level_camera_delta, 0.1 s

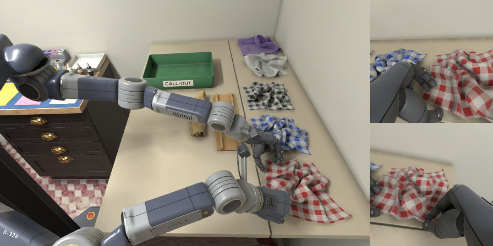R 195 610 309, 14 90 42, 96 -3 -27, 0, tips 16 38 126, 17 52 126, 6 45 63, -10 43 55, -22 42 51. L 227 615 430, 22 89 -40, -89 3 -45, 40, tips 15 -19 124, 24 -74 126, 6 -74 126, -10 -40 66, -21 -39 60. Base. Camera 641, -5 70 72, 100 7 0

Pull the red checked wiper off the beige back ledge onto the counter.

R500500500t502525490i504479491m500500500r499501500l500500500 L501504500500500500501t500500501i500500500m500500500r500500500l500500500 B500500500
